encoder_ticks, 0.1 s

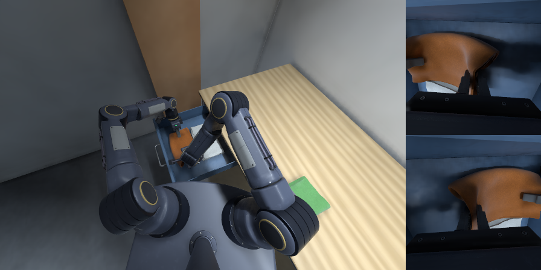R joints -32 86 11 101 56 -34 36, 361 131 711, 34 19 -92, 81 44 39, 12. L joints 33 85 43 63 -61 74 -40, 506 208 712, -34 -19 -92, 81 44 -39, 12. Torso joints 559. Base. Head 6 60. Camera 40 9 1555, 49 5 -87, 10 -100 0
1683,3024,2169,3202,2683,1657,2453,12,2418,3017,2532,2760,1356,2886,1589,12,559,0,0,2048,2113,2733

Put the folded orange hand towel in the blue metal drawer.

1684,3051,2170,3180,2673,1653,2463,8,2428,3037,2539,2740,1338,2888,1575,8,559,0,0,2048,2114,2733
